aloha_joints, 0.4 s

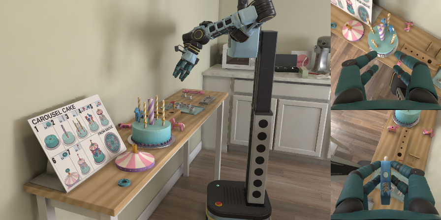R joints 89 49 -100 123 -81 48 -117, 373 -15 1162, -4 58 -81, 100 7 0, 17, tips 19 -16 131, 19 17 131, -19 15 130, -19 -15 130. L joints 40 122 -56 133 -102 42 -44, 386 458 1194, 48 13 -87, 26 -97 0, 34, tips 19 25 131, 19 -25 131, -19 -25 131, -19 25 131. Torso joints 913. Base. Camera 235 1983 1483, 14 -95 -29, -99 -14 0
[0.698, 2.126, -0.986, 2.322, -1.785, 0.729, -0.773, 0.31, 0.019, 0.025, 0.131, 0.019, -0.025, 0.131, -0.019, -0.025, 0.131, -0.019, 0.025, 0.131, 1.554, 0.854, -1.754, 2.138, -1.416, 0.836, -2.043, 0.15, 0.019, -0.016, 0.131, 0.019, 0.017, 0.131, -0.019, 0.015, 0.130, -0.019, -0.015, 0.130, 0.913, 0.000, 0.000, 0.000]

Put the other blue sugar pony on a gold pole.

[0.699, 2.128, -0.987, 2.323, -1.784, 0.727, -0.775, 0.31, 0.019, 0.025, 0.131, 0.019, -0.025, 0.131, -0.019, -0.025, 0.131, -0.019, 0.025, 0.131, 1.540, 0.780, -1.700, 2.060, -1.289, 0.920, -2.240, 0.02, 0.019, -0.015, 0.130, 0.019, 0.014, 0.130, -0.019, 0.014, 0.130, -0.019, -0.014, 0.130, 0.913, 0.000, 0.000, 0.000]
